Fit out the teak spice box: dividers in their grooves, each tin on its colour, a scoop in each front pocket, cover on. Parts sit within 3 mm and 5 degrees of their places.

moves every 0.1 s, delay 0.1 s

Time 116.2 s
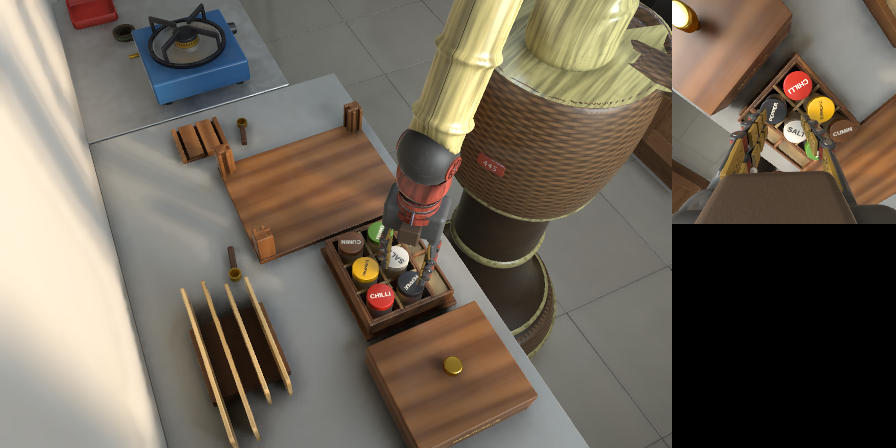C555 R531708373500600500406500533055e561544408

R465499544500494501500
R465499544501494501500
R465499544501494501500
R465499544501494501500
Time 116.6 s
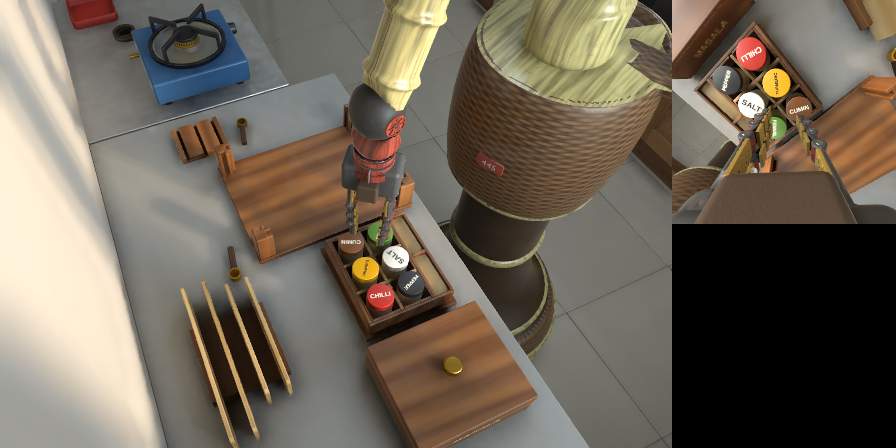C555 R515707392501600499403501525036e552543420

R465499544501494501500
R465499544501494501500
R465499544501494501500
R465499544501494501500
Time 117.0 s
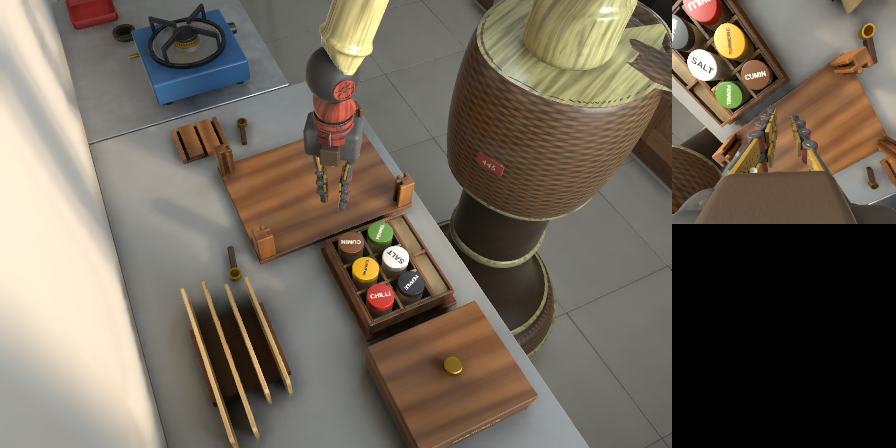C555 R499707411500600499401501515022e543544431

R464499543501494501500
R465499543501494500500
R465499543501494500500
R465498543501494501500
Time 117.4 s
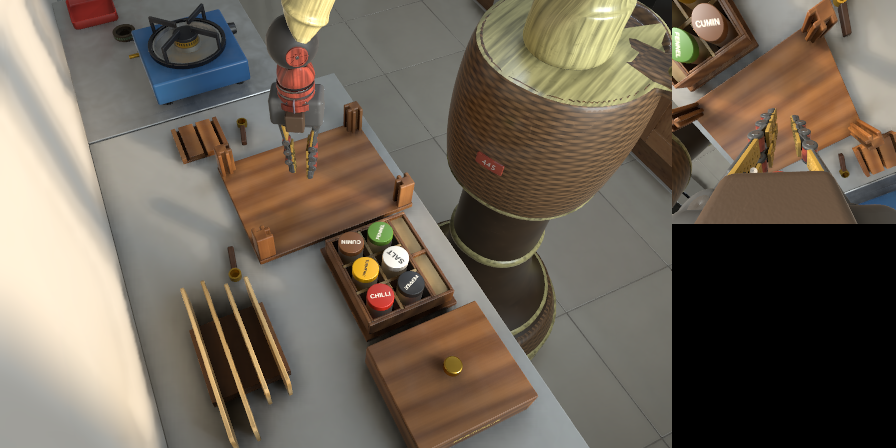C555 R484707430501600499400501506022e535546443

R466498543501494501500
R465498543501494501500
R465499543501494501500
R465500543501494501500
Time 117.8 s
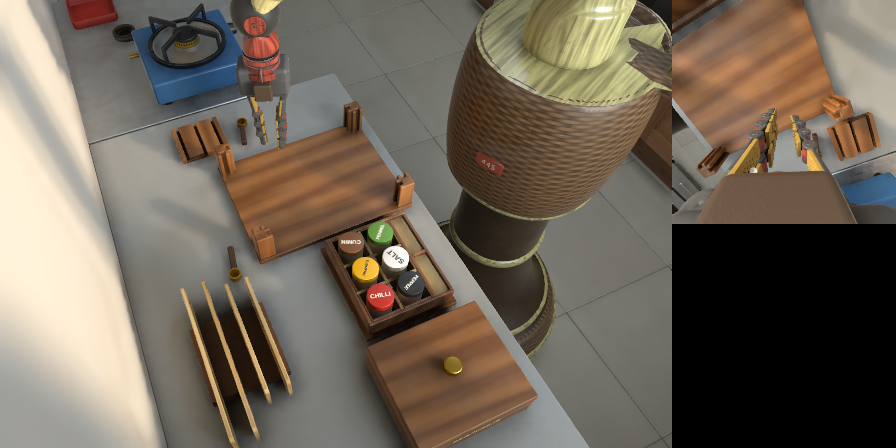C555 R468706449501600499400501497022e528551454

R466505541501494501500
R469511538501494501500
R479521527501495501500
R488526515501496501500
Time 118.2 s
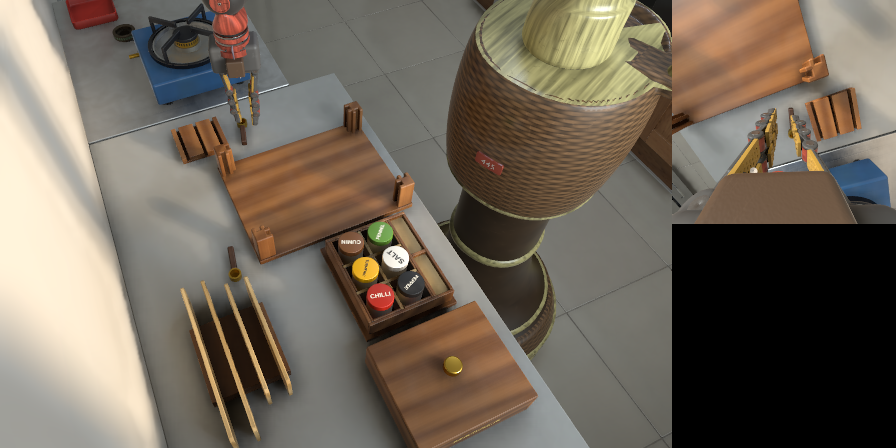C555 R453709467501600499401501488022e520559465

R496523506
R500515501
R502507499
hold
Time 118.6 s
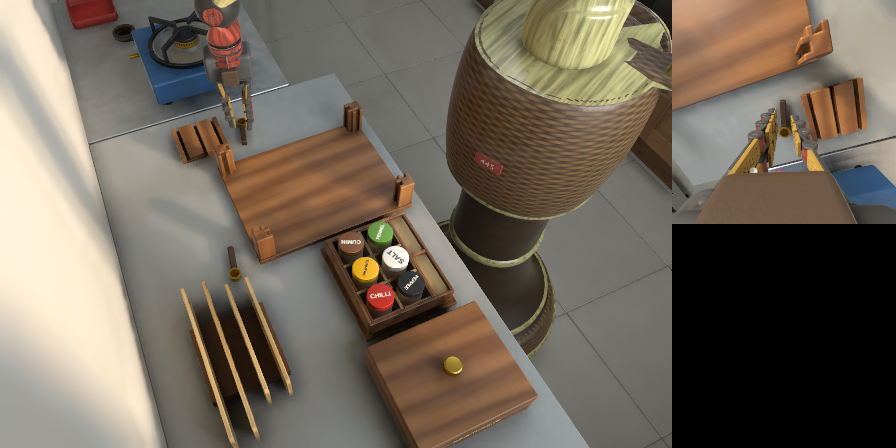C555 R450720471501600500401501484022e515568467

R501498500
hold
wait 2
R502498499
R503497499
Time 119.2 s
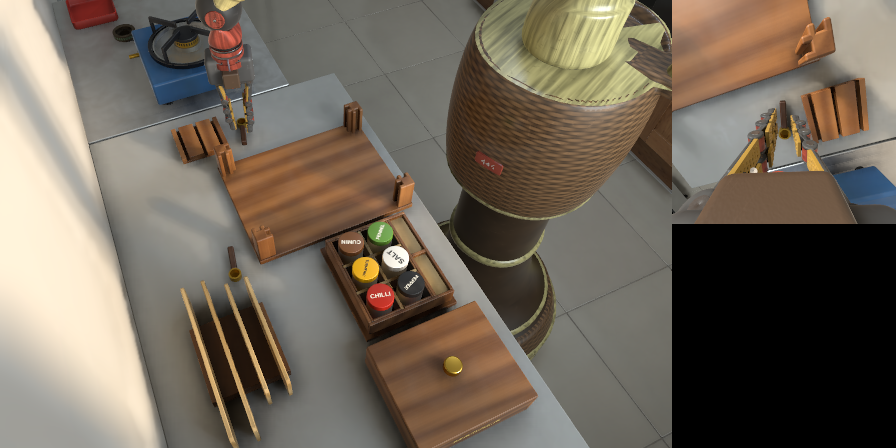C555 R450720471500600500401500484022e515568467

hold
hold
hold
R502502500500499500500
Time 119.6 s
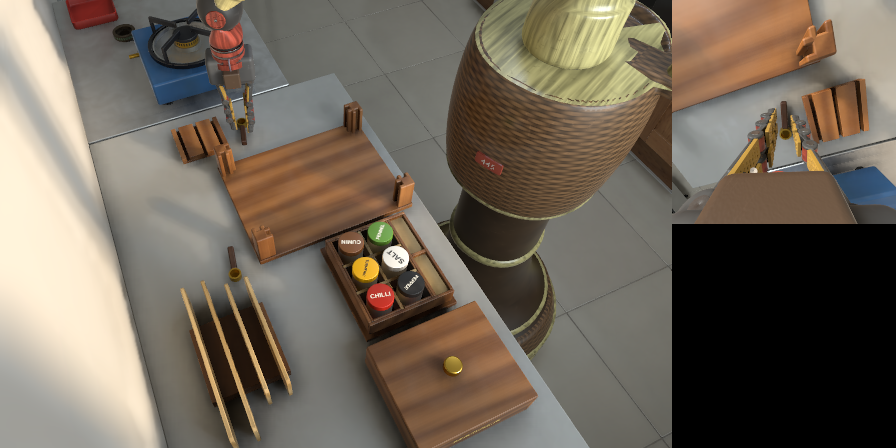C555 R450720471500600500401500484022e515568467

R502505500
R502509500500499500500
R501511500500499501478
R501510500500499501500
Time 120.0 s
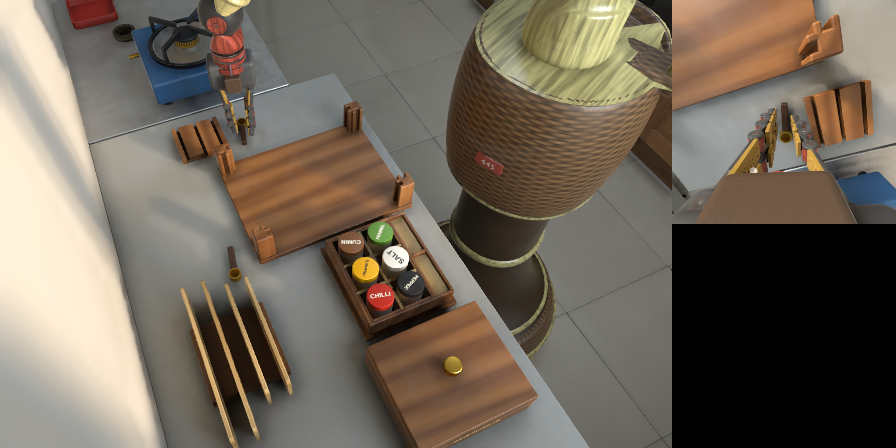C555 R450724471500600500401500483022e514570467

R501505500
R502501500
hold
hold
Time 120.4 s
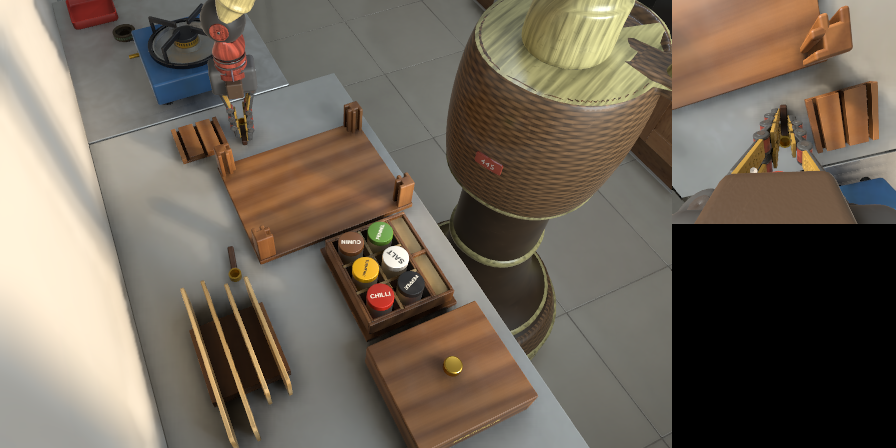C555 R450726471500600500402500482012e513572467

hold
hold
R501489500
R502479499500503500500
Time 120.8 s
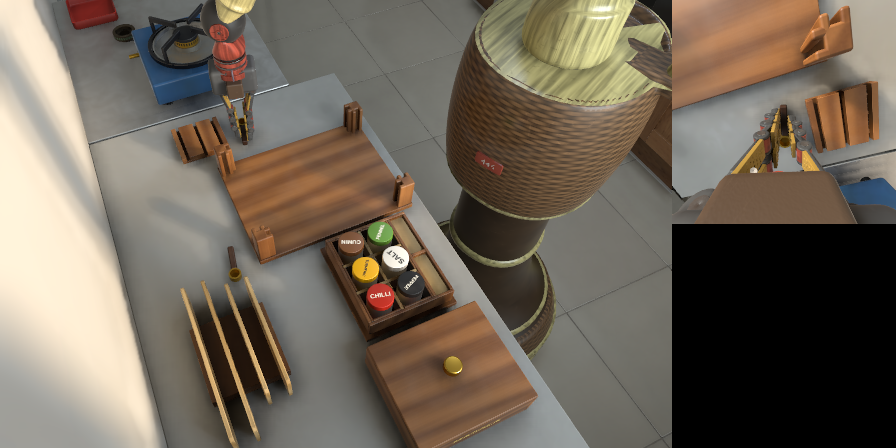C555 R450726471500600500402500482011e513572467

R506467496500514500500
R512461492500525499500
R519461485500531500500
R527468478500533500500
